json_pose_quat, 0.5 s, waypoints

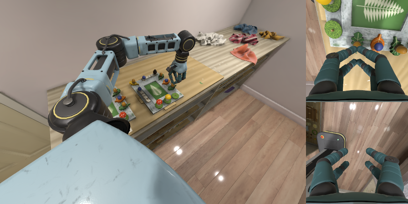R 306 -400 969, 1 0 -100, 19 -98 0, 40, tips 18 -28 131, 19 28 131, -19 28 131, -19 -28 131. L 525 296 929, -1 1 -100, 9 100 1, 0, tips 19 7 130, 19 -7 130, -19 -6 131, -19 6 131. Base. Head 46 53. Camera 100 51 1344, 42 43 -80, 72 -69 0
{"right": {"position": [0.306, -0.400, 0.969], "rotation": [0.001, -0.996, -0.093, -0.003], "gripper": 0.040, "thumb": [0.018, -0.028, 0.131], "index": [0.019, 0.028, 0.131], "middle": [-0.019, 0.028, 0.131], "ring": [-0.019, -0.028, 0.131]}, "left": {"position": [0.525, 0.296, 0.929], "rotation": [0.004, -0.045, -0.999, -0.004], "gripper": 0.000, "thumb": [0.019, 0.007, 0.130], "index": [0.019, -0.007, 0.130], "middle": [-0.019, -0.006, 0.131], "ring": [-0.019, 0.006, 0.131]}, "base": [0.000, 0.000, 0.000], "head": [0.804, 0.929]}

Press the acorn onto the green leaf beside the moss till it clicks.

{"right": {"position": [0.308, -0.398, 0.970], "rotation": [0.000, -0.996, -0.093, -0.001]}, "left": {"position": [0.510, 0.337, 0.947], "rotation": [0.001, -0.045, -0.999, -0.001], "gripper": 0.036, "thumb": [0.019, 0.026, 0.131], "index": [0.019, -0.026, 0.131], "middle": [-0.019, -0.026, 0.131], "ring": [-0.019, 0.026, 0.131]}, "head": [0.802, 0.929]}
